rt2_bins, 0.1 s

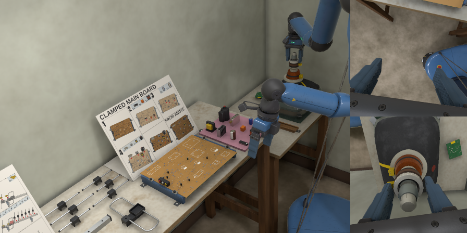R 208 -635 283, 0 0 -100, 91 -40 0, 58. L 363 302 366, 19 6 -98, -46 -88 -14, 94. Base. Camera 321 1402 1174, 25 -82 -51, -97 -21 -12

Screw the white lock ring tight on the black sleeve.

0 128 128 128 128 128 171 97 128 128 128 128 128 128 0 128 128 128
